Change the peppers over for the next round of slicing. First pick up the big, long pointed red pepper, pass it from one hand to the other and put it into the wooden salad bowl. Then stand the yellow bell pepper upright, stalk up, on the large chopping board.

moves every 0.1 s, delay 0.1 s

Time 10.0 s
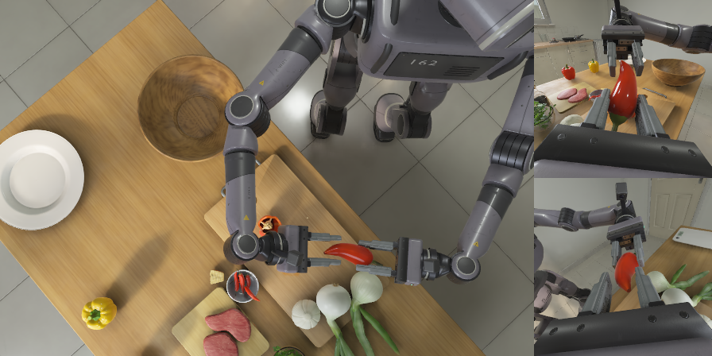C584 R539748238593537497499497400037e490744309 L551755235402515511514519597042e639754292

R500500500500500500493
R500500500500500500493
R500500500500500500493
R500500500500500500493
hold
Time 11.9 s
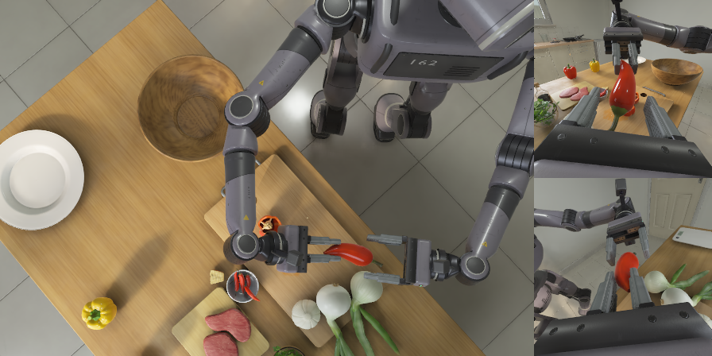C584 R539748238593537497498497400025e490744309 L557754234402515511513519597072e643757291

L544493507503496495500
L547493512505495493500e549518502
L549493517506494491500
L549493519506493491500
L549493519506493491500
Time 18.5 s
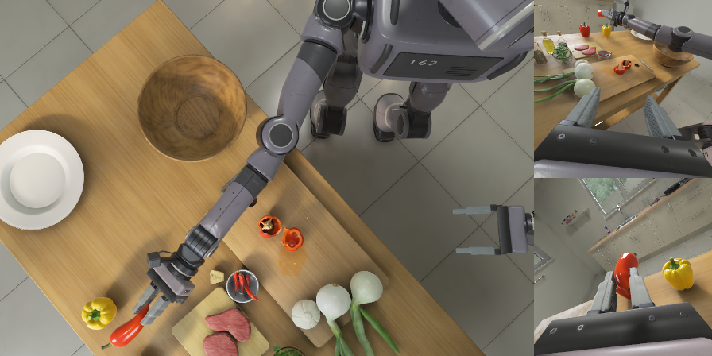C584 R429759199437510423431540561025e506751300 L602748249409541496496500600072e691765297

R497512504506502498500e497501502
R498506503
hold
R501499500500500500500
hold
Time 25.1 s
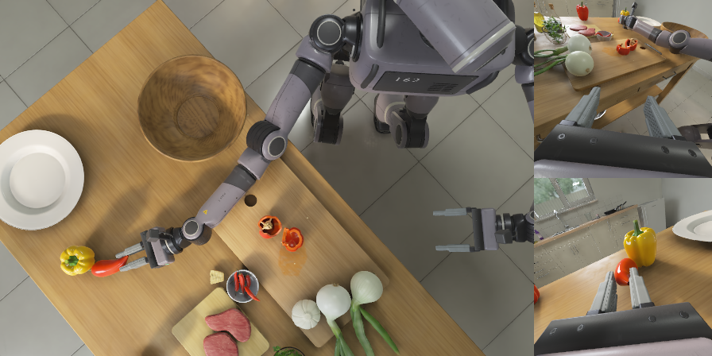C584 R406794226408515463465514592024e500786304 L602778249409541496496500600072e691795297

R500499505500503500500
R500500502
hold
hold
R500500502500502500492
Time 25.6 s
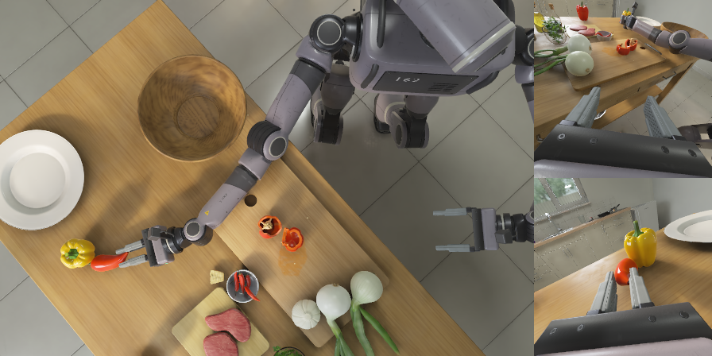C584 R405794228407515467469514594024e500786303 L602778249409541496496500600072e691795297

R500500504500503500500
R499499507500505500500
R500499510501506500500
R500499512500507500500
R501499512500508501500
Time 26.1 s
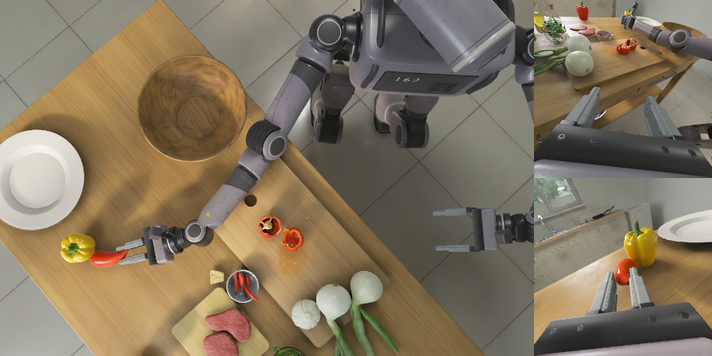C584 R405794230405516473475514596024e500785303 L602778249409541496496500600072e691795297

R501499512500508501500
R500499513500508501500
R501500513500508500500
R501499513500508500500
R502499512500508500500
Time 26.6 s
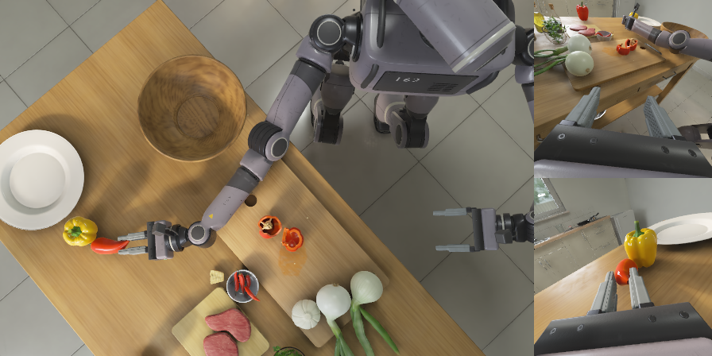C584 R405794237402515487489514598024e501785303 L602778249409541496496500600072e691795297

R503499513500508501500
R503499513500508500500
R503500512501508500500
R503499513500508500500
R503499513500507500500
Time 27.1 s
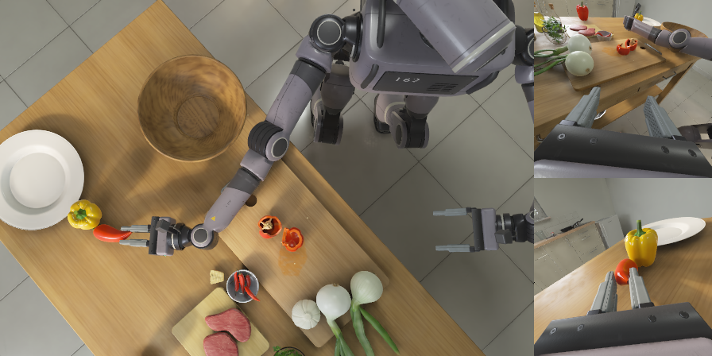C584 R407794243401516502504514599024e500783303 L602778249409541496496500600072e691795297

R504500513500507500500
R505500512500507501500
R505500512500507501500
R505499512500507500500
R505499512500507500500
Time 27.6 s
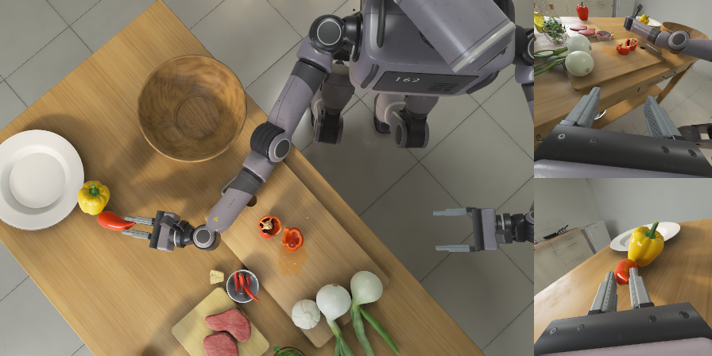C584 R409794250402515514517514598024e503786302 L602778249409541496496500600072e691795297

R506500511500507501500
R506500511500507501500
R505499510500507500500
R505499509500506500500
R504499508500505500500
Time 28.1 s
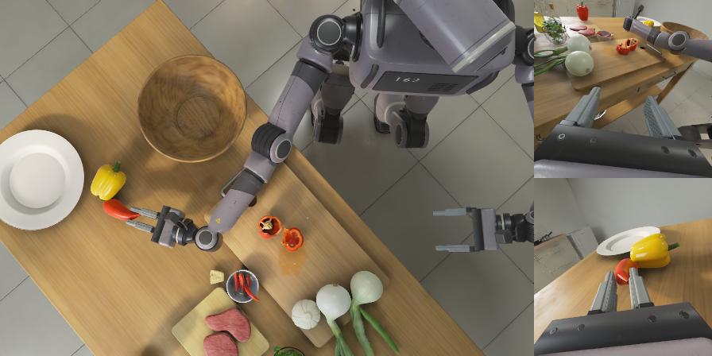C584 R411794256405516527529514595024e503785302 L602778249409541496496500600072e691795297

R503500506
R502499503501502500500
R501500499501500500500
R497499497500498500500
R495500493500495500500
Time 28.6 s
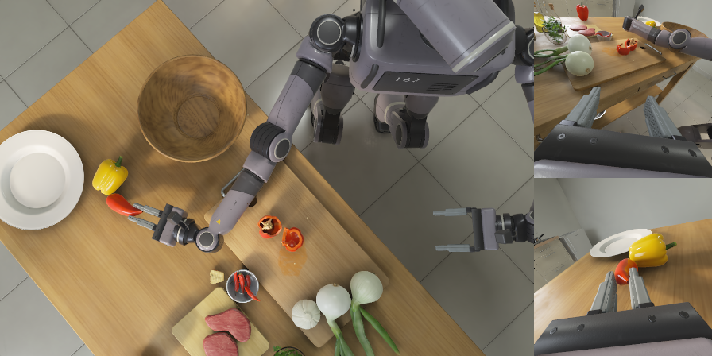C584 R413794258406516532534513593024e502784302 L602778249409541496496500600072e691795297

R494500491500494500500
R496501490500494500500
R496500491500494501500
hold
R499500498500499500500
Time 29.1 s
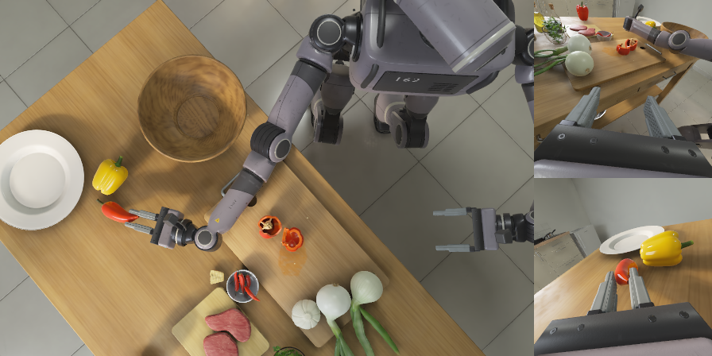C584 R410794254404515522524514596024e503786302 L602778249409541496496500600072e691795297

hold
hold
hold
R500497500e504497499 L500497500
R500491500e504492498 L500491500e500492500
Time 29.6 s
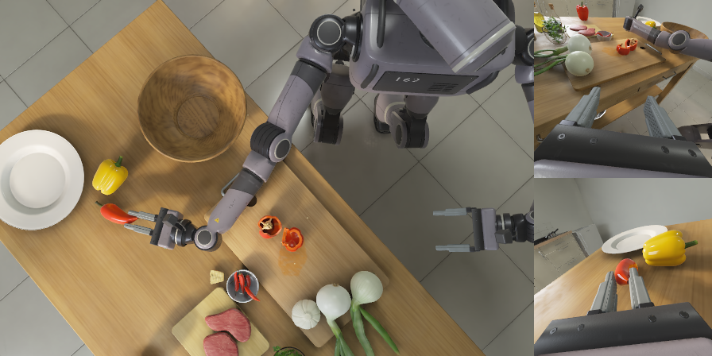C584 R410794253403515521523514596024e502785302 L602778249409541496496500600072e691795297

R501485500e502486499 L500485500e500486500
R500480501e500482500 L500481500e500481500
R500476501e501480500 L500476500e500477500
R500474500e501478499 L500474500e500476499
R500478500e501480499 L500478500e500479499
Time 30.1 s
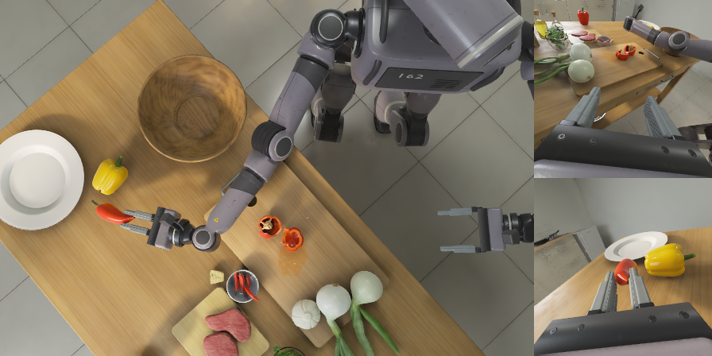C584 R410785253404515521523514596024e504777302 L602769249409541496496500600072e691786296

R500480500e501481500 L500481500e500481500
R500480500e500481500 L500480500e500481501
R500479500e500479500 L500478501e500480500
R500480500e500480500 L500480501e501480500
R501482500e500482500 L500482500e500482500
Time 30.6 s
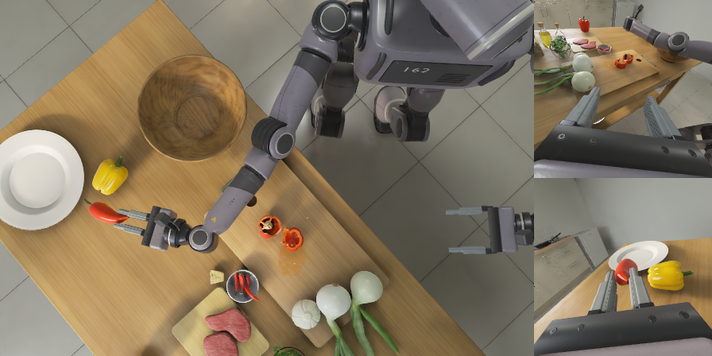C584 R410773254404515521523514596024e504766301 L602757249409541496496500600072e691775296

R501481500e500481500 L500482499e500481501
R500478500e500478500 L500479500e500478500
R499477500e499478500 L500478500e501478500
R500481500e500481500 L501481500e500481500
R500482500e500481500 L500482500e500482501
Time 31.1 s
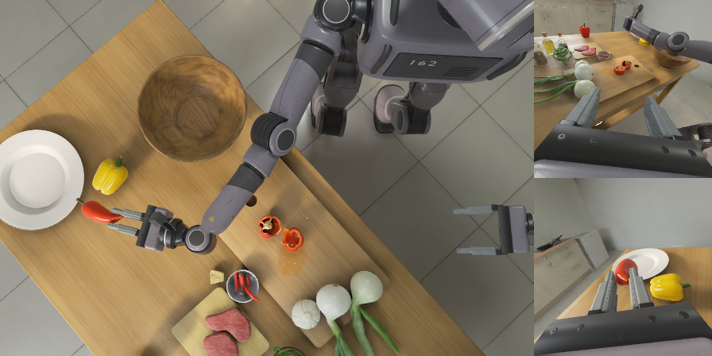C584 R410762253403515521523514596024e504755301 L602746249409541496496500600072e691764296

R500480500e500480500 L500480500e500480500
R500480500e500481500 L500480500e500480500
R500481500e500482500 L500482500e500482500
R500485500e499483501 L500485500e501484501
R500489500e498483501 L500489500e501486502
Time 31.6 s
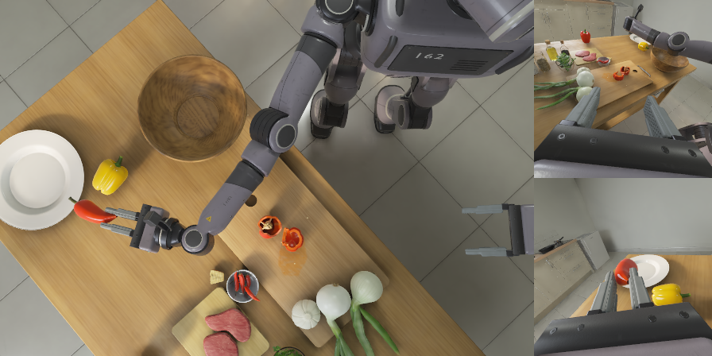C584 R410752253403515521523514596024e504745301 L602736249409541496496500600072e691754296

Re499490502 L500494500
hold
R500500500
hold
hold
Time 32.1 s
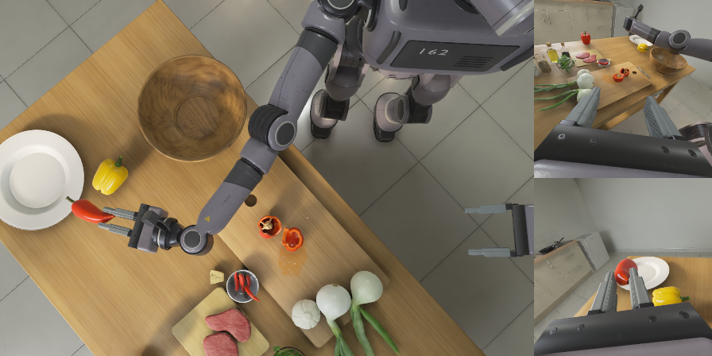C584 R410749253404515521523514596024e503740302 L602733249409541496496500600072e691750297

R501499502497501500500
R503499505493503500500 L500500500
R506499509488506501500
R511499513482508502500
R515500518476511502500
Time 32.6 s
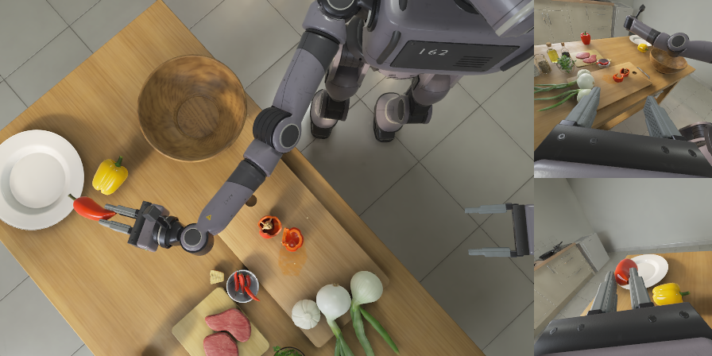C584 R411749255404518524528523593024e506743301 L602733249409541496496500600072e691750297

R518500521471514503500
R519499523468516504500
R520499523468518505500
R521499523468519506500e519503496
R520498523468519507500
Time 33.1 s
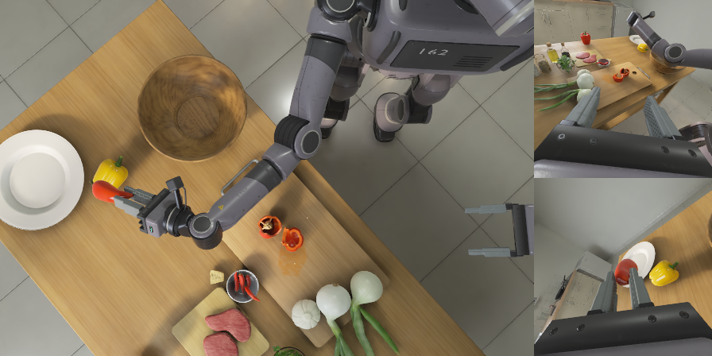C584 R420749266411529535545568558024e518750299 L602733249409541496496500600072e691750297

R520498523469520508500
R520499523469521509500
R520499522470522510500
R521500522471523510500
R520501522472523510500
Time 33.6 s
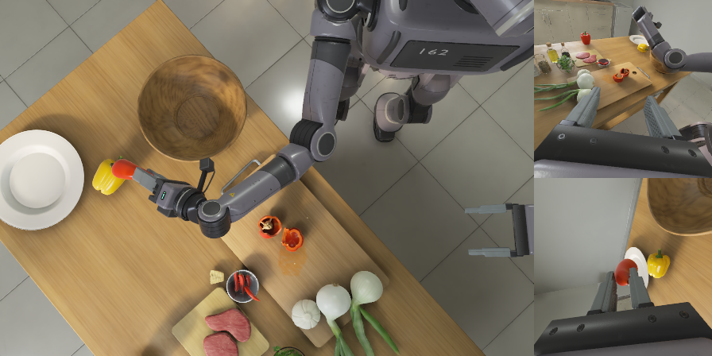C584 R431749279421542545543590492024e527752297 L602733249409541496496500600072e691750297

R520502521473523511500e512501499
R520504521473524512500e512502499
R520505521474525512500e510503500
R520506521475526512500e509504501
R519505520476526513500e508504501
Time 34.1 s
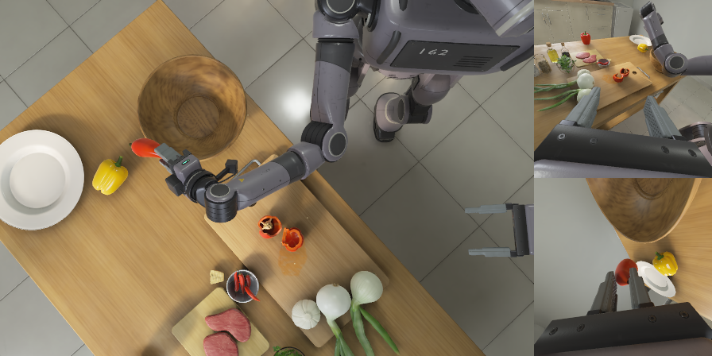C584 R442751290434554552510575434024e533754297 L602733249409541496496500600072e691750297

R519506520477526514500e508505501
R520506520478527514500
R520506520479528513500
R520505520479529514500
R519505519480529514500
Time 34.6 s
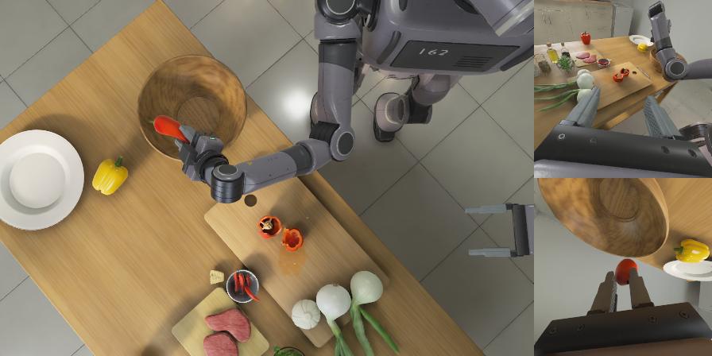C584 R452754301448565555457536417024e537756298 L602733249409541496496500600072e691750297

R519505518482528513500
R516505516485524511500
R513504513488520510500
R508502508493514507500
R505501505496508504500
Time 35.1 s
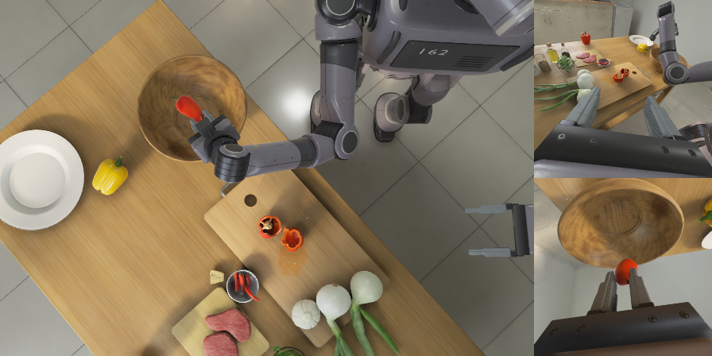C584 R461757311460573555419499441024e540759300 L602733249409541496496500600072e691750297

R502500503498504502500
hold
hold
R500506500
R500514502500500500500
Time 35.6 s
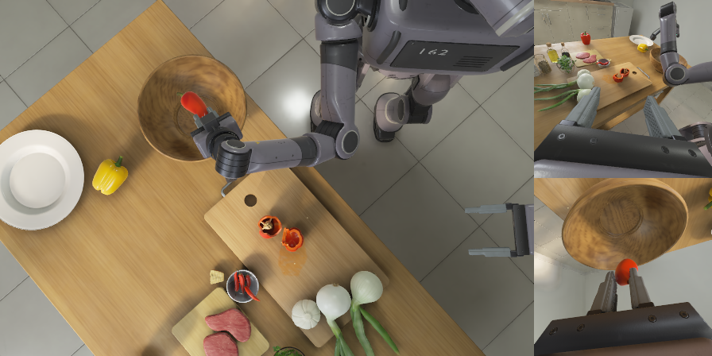C584 R463757312461574555415494448024e540760300 L602733249409541496496500600072e691750297

R500526504
R499537504
R499543505e511520513
R499542505e511518513
R500535505
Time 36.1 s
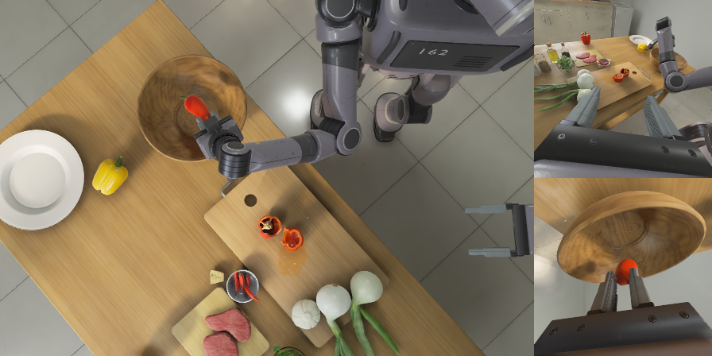C584 R462773314461574555415494448024e544768305 L602733249409541496496500600072e691750297

R499526504
R498519504
R499514503
R499510502
R499505500500499500500
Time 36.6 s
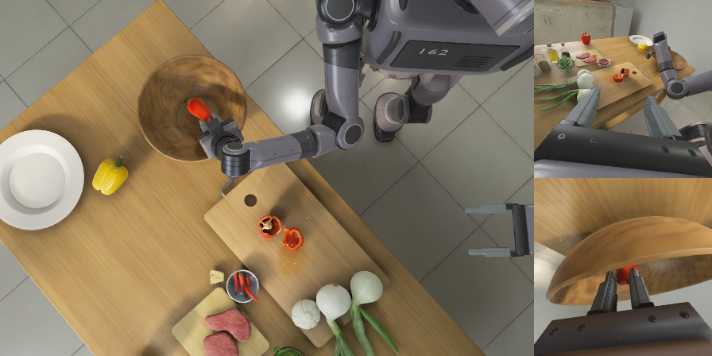C584 R461787316461574555415494448024e546774309 L602733249409541496496500600072e691750297

R500502500
R501500500500500500529
hold
hold
hold
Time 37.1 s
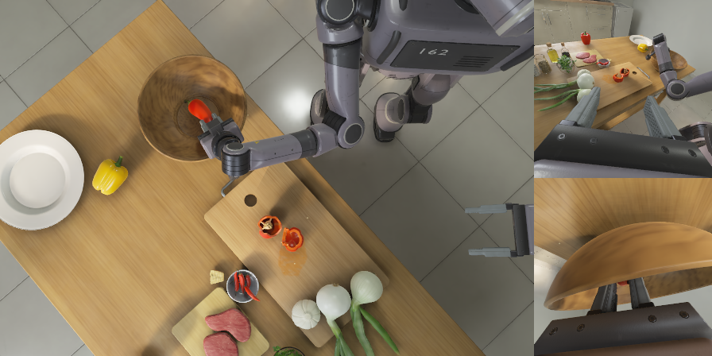C584 R461788316461575554415494448024e546774310 L602733249409541496496500600072e691750297

hold
hold
hold
hold
hold
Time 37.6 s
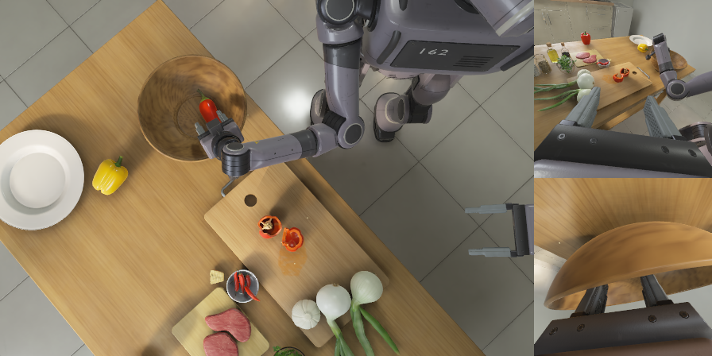C584 R461788316461574554415494448053e546774310 L602733249409541496496500600072e691750297

hold
hold
hold
R500496499
R501490498
R502482496499501500500
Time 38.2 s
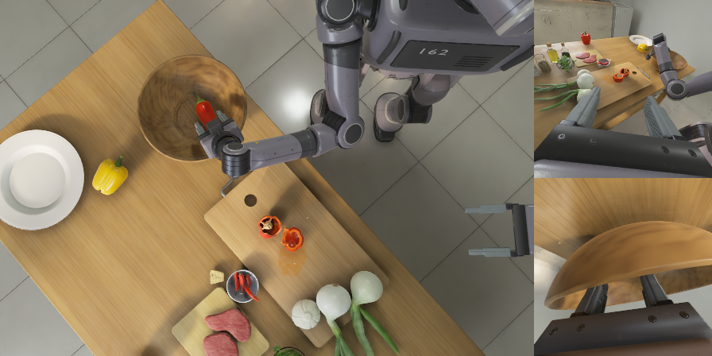C584 R461787316461574554415494448053e546774310 L602733249409541496496500600072e691750297

R503475495497502500540
R503470495494504500540
R503468494491506500540
R502469494488508500534
R500471495486509501500e493469483
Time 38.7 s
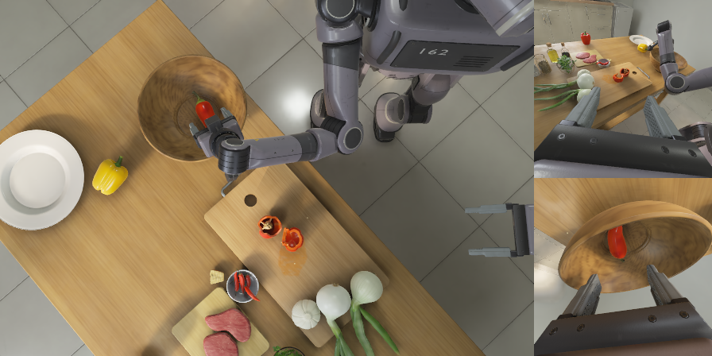C584 R463774313464579550412490454091e544766304 L602733249409541496496500600072e691750297

R493477494485510501500e491463482
R486485493485511500500e488463485
R478493492485511500500e483464488
R473500491485510500500
R470503490484510501500
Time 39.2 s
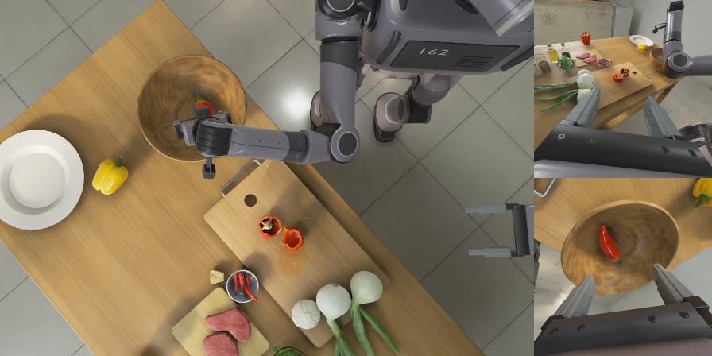C584 R458763310473591532405480476094e537747295 L602733249409541496496500600072e691750297

R468503490484510501500
R468503490484510500500
R468503490484510500500
R468502490484510501500
R468502490484510501500
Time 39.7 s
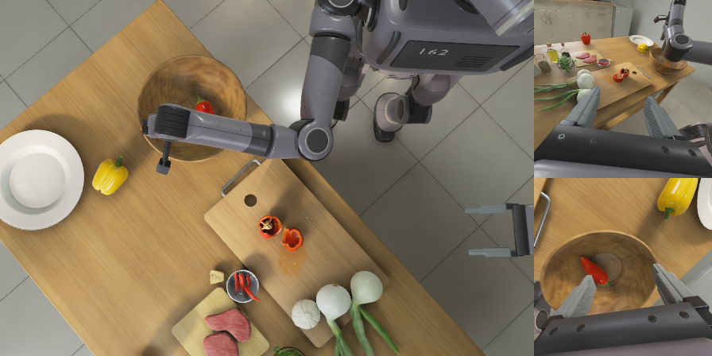C584 R441765304477597509403477501094e521738295 L602733249409541496496500600072e691750297

R468502490485510501500
R467502490484510501500
R468503489484510501500
R469506490484511501500
R471510490484511501500
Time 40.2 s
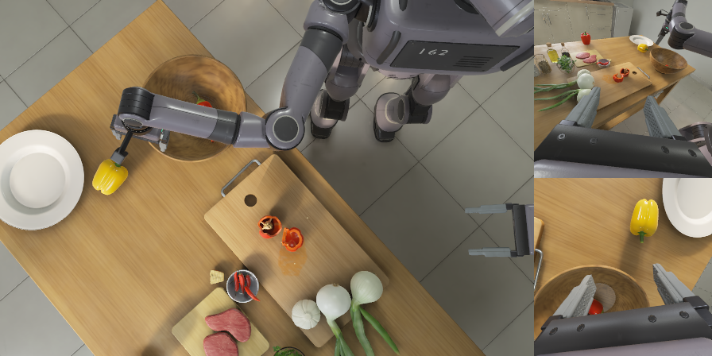C584 R423766299477596484405481526094e506731299 L602733249409541496496500600072e691750297

R473514490484510501500
R475518490484510500500
R476520491485510500500
R478519493486509501500
R481517494488508501500
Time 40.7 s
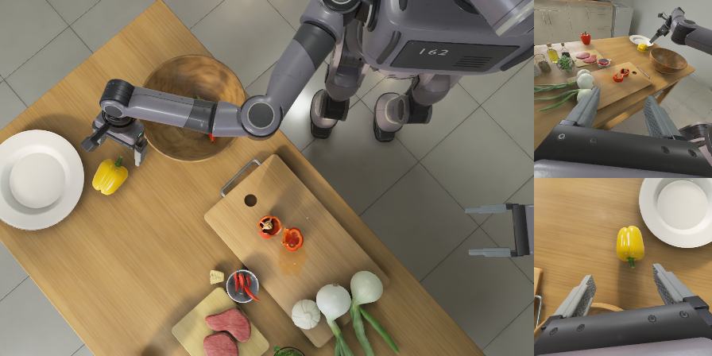C584 R409774293472588462413493548094e496731305 L602733249409541496496500600072e691750297

R487512495492506501500
R493507497495504500500
R497503499
hold
hold
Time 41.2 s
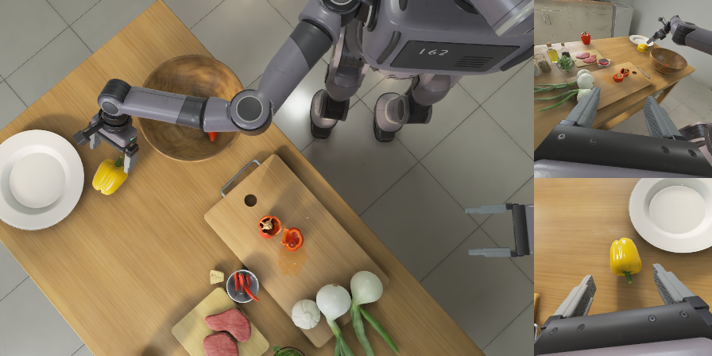C584 R402779291468582453418500557094e492733308 L602733249409541496496500600072e691750297

hold
R498504499
R496509497500501500500
R493518494
R492526491500501500500
R490531489500502501500
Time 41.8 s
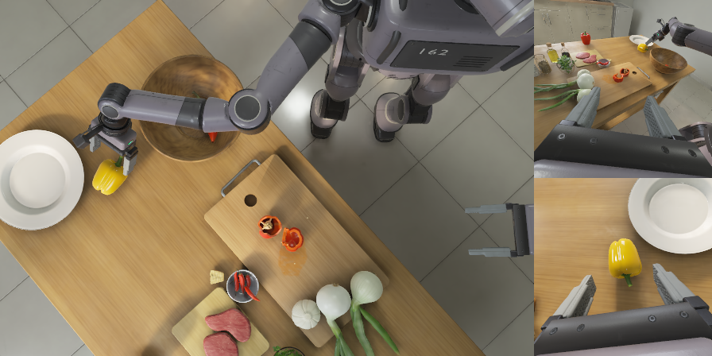C584 R401783290467582453418500558094e491735309 L602733249409541496496500600072e691750297

R489532488
R490529488
R491525489
R492520490
R494515492
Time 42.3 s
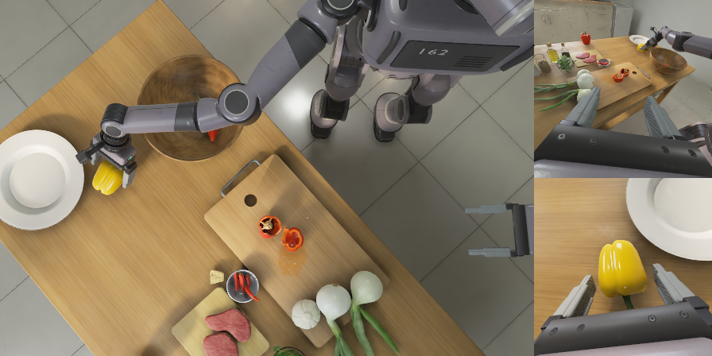C584 R395799283466582454419500559094e485744316 L602733249409541496496500600072e691750297

R496510495
R498506497
hold
hold
R500500500500500500493
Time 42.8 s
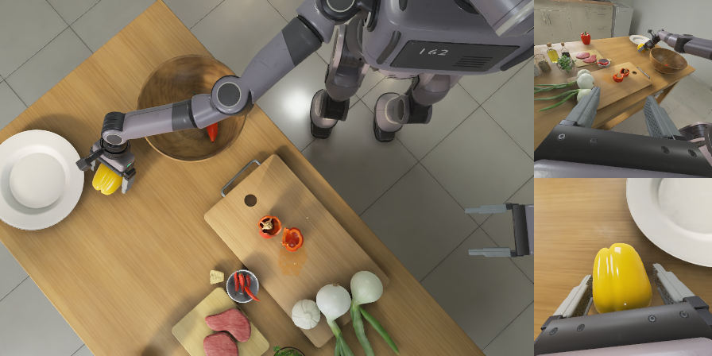C584 R393804280466582454419500559094e481746321 L602733249409541496496500600072e691750297

hold
hold
hold
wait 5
R500500500500500500493
hold
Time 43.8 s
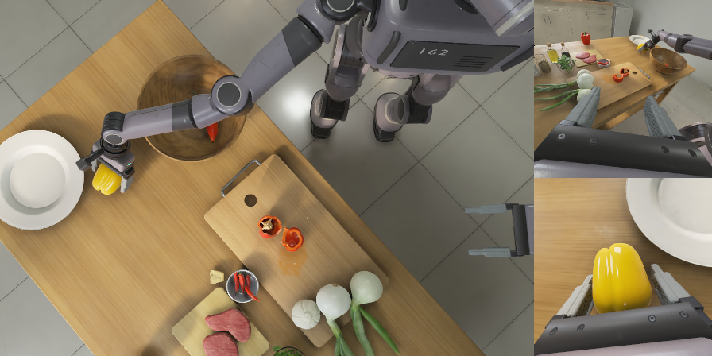C584 R393804280466582454419500559087e481746321 L602733249409541496496500600072e691750297

R500500500500500500493
hold
R500500500500500500493
hold
hold
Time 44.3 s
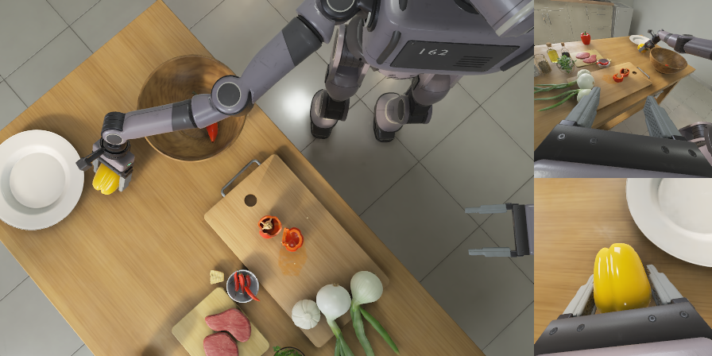C584 R393804280466582454419500559075e481746321 L602733249409541496496500600072e691750297

hold
R500500500500500500493
hold
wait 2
R499501501e501509504
Re501516506
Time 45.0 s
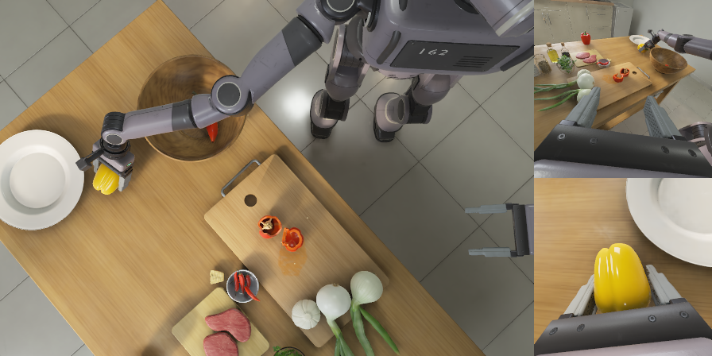C584 R393804280466582454419500559073e481746321 L602733249409541496496500600072e691750297

R500501501e502517507
Re501516508
R500501501500501500500e500515508
R499502501e498513510
Re497512512
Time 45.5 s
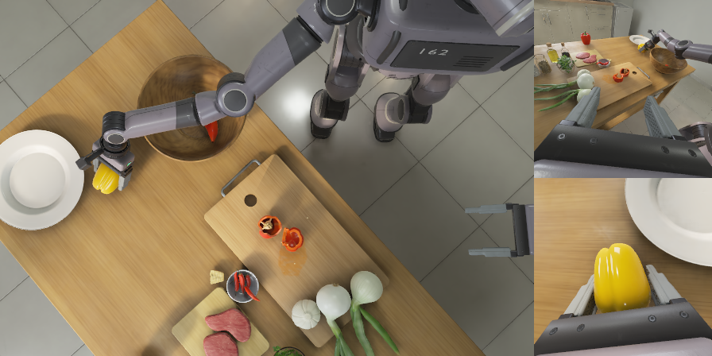C584 R393804280466582454419500559073e482754324 L602733249409541496496500600072e691750297

R499502501e496511514
Re496510514
Re495508515
R499502501e495507515
R499499501e496503510
